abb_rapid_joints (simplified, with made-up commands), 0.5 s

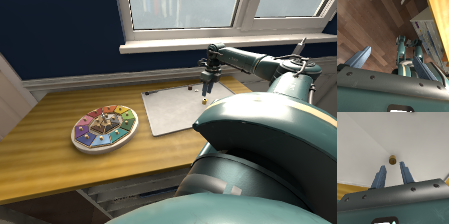R joints 84 100 -85 78 -89 89 -12, 288 -668 78, 0 0 -100, -17 -99 0, 36. L joints 12 140 24 100 -32 108 -154, 276 312 423, 0 0 -100, 0 -100 0, 110. Torso joints 373. Base. Head -52 40. Camera 82 -67 445, 47 -60 -64, -79 -61 0
T_ROB_R: MoveAbsJ [84.4,99.9,-85.0,78.0,-88.8,89.5,-12.0], v10, fine, tool0;
T_ROB_R: g_MoveTo 35.9;
T_ROB_L: MoveAbsJ [11.6,139.6,23.9,99.7,-31.7,108.0,-154.2], v10, fine, tool0;
T_ROB_L: g_MoveTo 110.0;
Set_torso [372.6];
Set_base [0.0,0.0,0.0];
Set_head [-52.1,40.0];

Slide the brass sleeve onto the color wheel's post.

T_ROB_R: MoveAbsJ [81.1,99.7,-89.7,78.0,-86.6,81.8,-12.1], v80, fine, tool0;
Set_base [-0.1,-0.1,0.0];
